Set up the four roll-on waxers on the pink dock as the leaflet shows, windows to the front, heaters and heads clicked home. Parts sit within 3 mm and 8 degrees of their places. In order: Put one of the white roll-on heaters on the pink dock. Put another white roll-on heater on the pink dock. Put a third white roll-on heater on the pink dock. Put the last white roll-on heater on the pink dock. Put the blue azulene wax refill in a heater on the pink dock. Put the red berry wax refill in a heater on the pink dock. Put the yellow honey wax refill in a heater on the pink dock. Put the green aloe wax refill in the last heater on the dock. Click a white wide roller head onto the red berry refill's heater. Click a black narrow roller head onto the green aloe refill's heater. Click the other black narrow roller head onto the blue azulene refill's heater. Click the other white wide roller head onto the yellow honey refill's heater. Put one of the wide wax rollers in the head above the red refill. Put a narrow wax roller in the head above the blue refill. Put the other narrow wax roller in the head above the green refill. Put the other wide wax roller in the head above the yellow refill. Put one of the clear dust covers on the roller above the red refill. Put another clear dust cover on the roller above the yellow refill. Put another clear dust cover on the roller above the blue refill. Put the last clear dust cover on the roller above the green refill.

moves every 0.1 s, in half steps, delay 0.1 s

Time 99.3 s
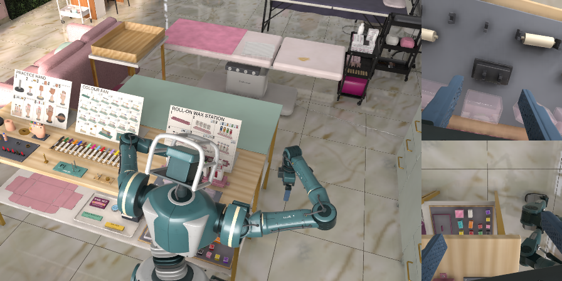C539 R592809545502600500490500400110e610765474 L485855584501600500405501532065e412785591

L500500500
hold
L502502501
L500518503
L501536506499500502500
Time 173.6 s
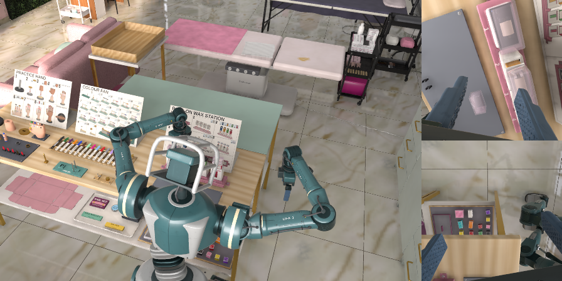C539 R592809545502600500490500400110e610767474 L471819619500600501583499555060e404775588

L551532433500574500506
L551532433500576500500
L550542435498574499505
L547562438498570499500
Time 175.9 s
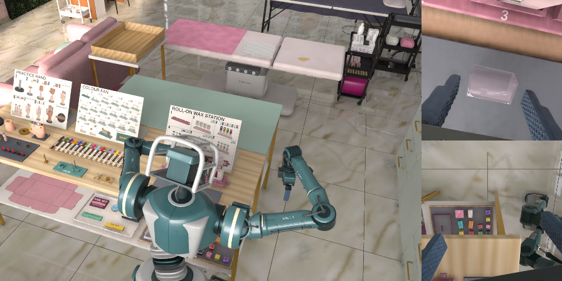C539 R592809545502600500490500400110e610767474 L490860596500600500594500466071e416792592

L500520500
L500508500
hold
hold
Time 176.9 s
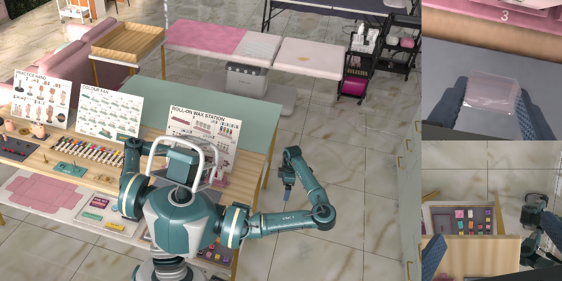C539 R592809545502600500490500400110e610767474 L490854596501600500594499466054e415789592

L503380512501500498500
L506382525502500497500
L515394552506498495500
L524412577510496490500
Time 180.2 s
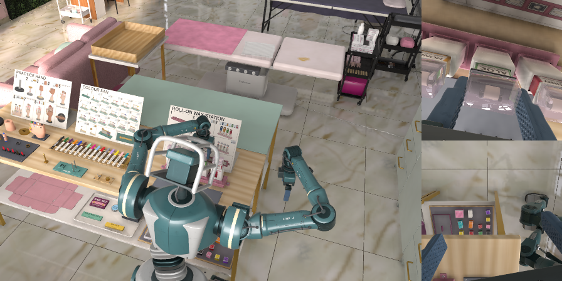C539 R592809545502600500490500400110e610767474 L498828622501600501595499468054e429779592

hold
L500502500500500500510
hold
hold
hold
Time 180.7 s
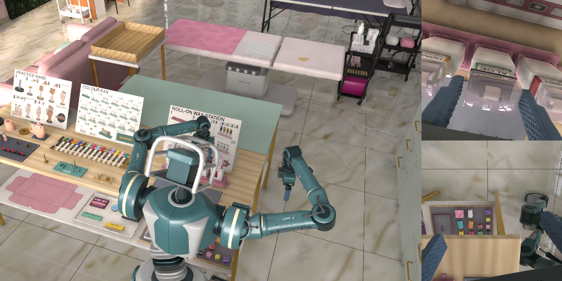C539 R592809545502600500490500400110e610767474 L498829622501600501595499468064e429779592

L500486500
L497464500
L486440492500500500506
L463424476500502500500
L436432461500504500514
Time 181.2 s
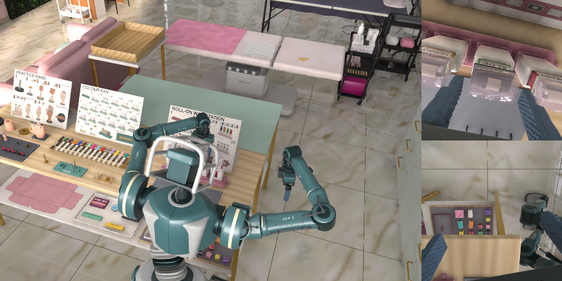C539 R592809545502600500490500400110e610767474 L494818620501600501595499468070e425774591

L415454447500504500500
L405474440499506502510
L399482438499506502500
L400484436499506502510
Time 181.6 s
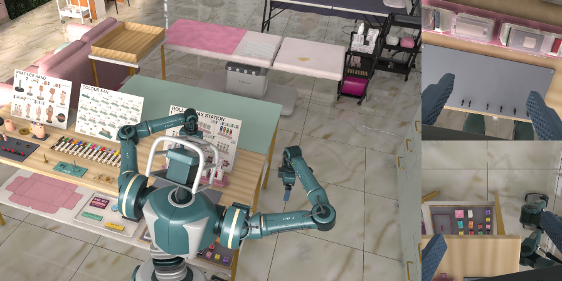C539 R592809545502600500490500400110e610767474 L476810608501600501593500464089e405772588

L399484435497506500500e399500461
L402484437497508500510
L402484440499506502500
L418494450499504502503
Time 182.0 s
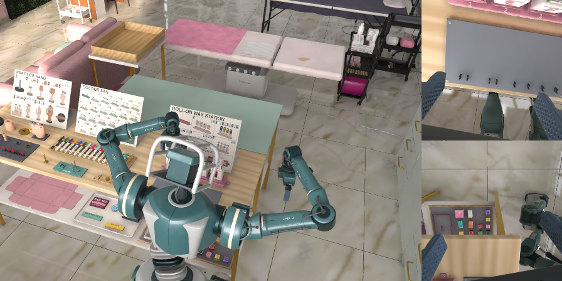C539 R592809545502600500490500400110e610767474 L455807594501600501592500460108e384773579

L446508466499504502500
L472516481
L490510493
hold
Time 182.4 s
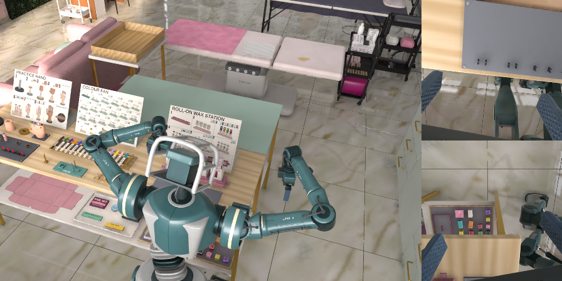C539 R592809545502600500490500400110e610767474 L447809589501600501591500458110e377775574

hold
hold
hold
hold
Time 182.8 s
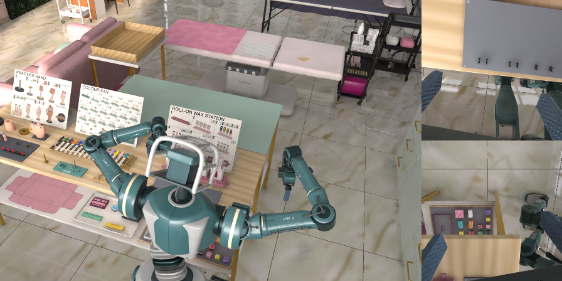C539 R592809545502600500490500400110e610767474 L447809589500600501591500458110e377775574

hold
hold
hold
hold
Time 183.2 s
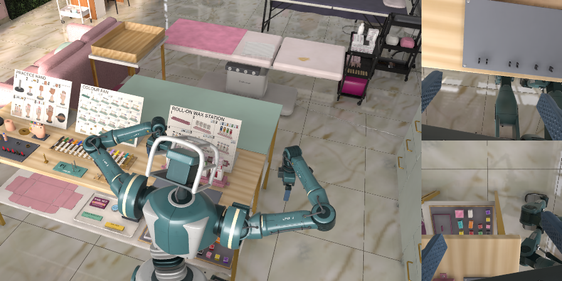C539 R592809545502600500490500400110e610767474 L447809589500600501591500458110e377775574

done
